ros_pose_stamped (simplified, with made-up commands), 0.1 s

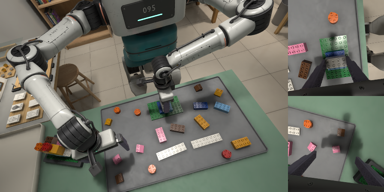R 558 -288 881, 0 -1 -100, 12 -99 1, 128. L 380 -20 828, 0 0 -100, -100 -1 0, 62. Base. Camera 718 -96 1470, -54 -1 -84, 21 97 -15
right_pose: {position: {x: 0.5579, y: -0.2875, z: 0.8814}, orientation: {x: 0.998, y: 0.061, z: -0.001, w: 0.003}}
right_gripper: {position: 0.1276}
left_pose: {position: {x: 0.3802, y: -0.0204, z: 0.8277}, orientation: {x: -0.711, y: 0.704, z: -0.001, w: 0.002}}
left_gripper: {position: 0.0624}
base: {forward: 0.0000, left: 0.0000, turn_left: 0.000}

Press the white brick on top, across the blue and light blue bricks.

right_pose: {position: {x: 0.5589, y: -0.2877, z: 0.8814}, orientation: {x: 0.998, y: 0.061, z: -0.002, w: 0.002}}
right_gripper: {position: 0.1280}
left_pose: {position: {x: 0.3803, y: -0.0204, z: 0.8266}, orientation: {x: -0.711, y: 0.704, z: -0.001, w: -0.002}}
left_gripper: {position: 0.0764}
base: {forward: -0.0001, left: 0.0000, turn_left: 0.000}
